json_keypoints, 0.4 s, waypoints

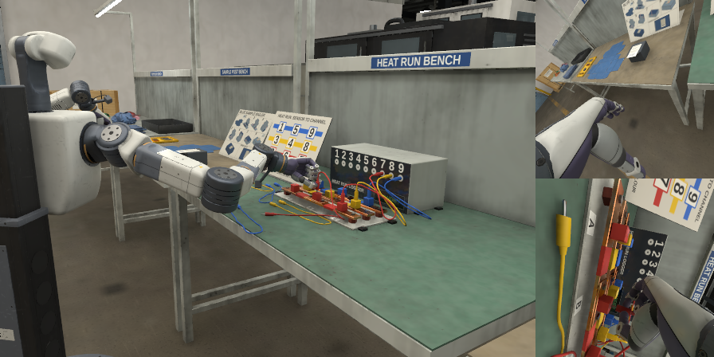R 352 -775 903, -28 -84 -47, 94 -34 4, 0, tips 18 35 106, 19 57 108, 7 45 63, -10 43 56, -22 42 51. L 582 128 1003, 0 0 -100, -100 0 0, 96, tips 15 12 123, 21 -106 124, 4 -106 125, -13 -107 122, -28 -104 102. Base. Camera -1006 -824 1252, 96 16 -23, 16 -99 0
{"right": {"points": [385.6, -674.8, 959.6, 342.2, -771.8, 903.0, 361.3, -778.8, 903.9], "thumb": [17.6, 35.2, 105.9], "index": [19.0, 56.6, 107.7], "middle": [6.6, 44.6, 63.2], "ring": [-10.5, 43.0, 55.8], "little": [-22.0, 41.6, 51.0]}, "left": {"points": [582.0, 127.8, 1123.0, 523.9, 127.8, 1003.0, 639.9, 127.9, 1003.0], "thumb": [15.1, 12.0, 123.1], "index": [21.1, -105.7, 124.2], "middle": [4.0, -106.2, 125.3], "ring": [-12.5, -106.9, 121.5], "little": [-28.1, -104.4, 102.2]}, "base": [0.0, 0.0, 0.000]}

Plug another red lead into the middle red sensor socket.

{"right": {"points": [386.2, -674.1, 949.2, 342.9, -771.2, 892.7, 361.7, -778.0, 893.6], "thumb": [20.5, 59.4, 90.9], "index": [23.6, 34.7, 90.9], "middle": [6.6, 43.6, 64.5], "ring": [-10.5, 43.0, 57.0], "little": [-21.5, 41.6, 51.0]}, "left": {"points": [582.1, 127.7, 1123.6, 524.1, 127.7, 1003.6, 640.1, 127.7, 1003.5]}}
